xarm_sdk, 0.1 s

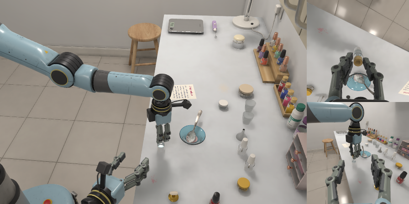R 602 -53 195, 39 91 -16, 92 -38 9, 65. L 663 144 77, -1 0 -100, -38 93 0, 27. Camera 716 -516 856, -9 73 -68, 99 10 -2
right.set_servo_cartesian([602.4, -52.7, 195.3, 151.2, -79.7, 96.1])
right.set_gripper_position(533)
left.set_servo_cartesian([663.0, 143.7, 77.4, 179.9, -0.5, -157.8])
left.set_gripper_position(222)

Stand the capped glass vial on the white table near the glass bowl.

right.set_servo_cartesian([602.4, -52.7, 195.3, 151.3, -79.7, 96.0])
left.set_servo_cartesian([663.2, 143.6, 77.5, 180.0, -0.3, -157.7])
left.set_gripper_position(484)
